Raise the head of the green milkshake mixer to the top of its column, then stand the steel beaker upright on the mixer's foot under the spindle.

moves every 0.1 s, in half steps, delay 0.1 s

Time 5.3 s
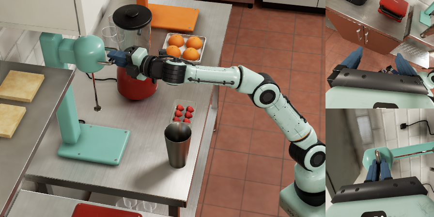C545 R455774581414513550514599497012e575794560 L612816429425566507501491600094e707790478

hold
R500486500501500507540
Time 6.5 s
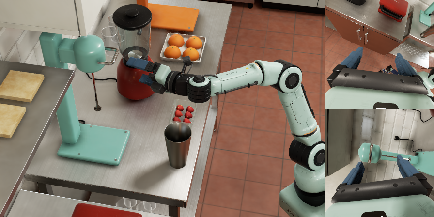C545 R477782570418513555534590528094e592786567 L612816429425566507501490600094e707790478

R599594462531508469500
R596596462529508467500
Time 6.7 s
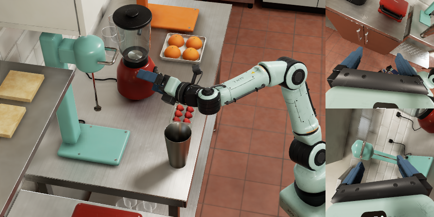C545 R486790567420515559543583536094e596785570 L612816429425566507501490600094e707790478

R594600464529508467500
R589604464529508464500
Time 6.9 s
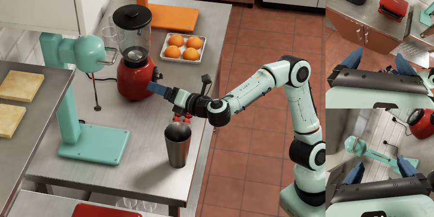C545 R494798563423517562551575542094e599785572 L612816429425566507501490600094e707790478

R582608465529508464500
R575614467529508462500
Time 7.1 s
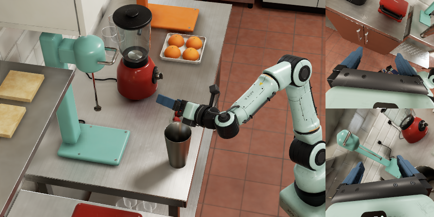C545 R502807560426519565559565548094e600785572 L612816429425566507501490600094e707790478

R568620471529506462500
R558628473527506462500
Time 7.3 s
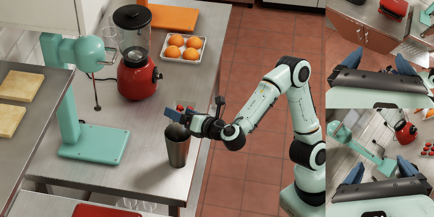C545 R508817557430521568566554552094e599785571 L612816429425566507501490600094e707790478

R551632477525506460500
R541634478524504462500
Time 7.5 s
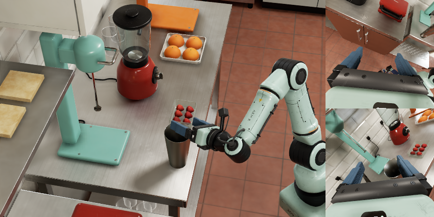C545 R514828555433523571572542555094e596785569 L612816429425566507501490600094e708790478

R534634480524504462500
R525636483522502463500
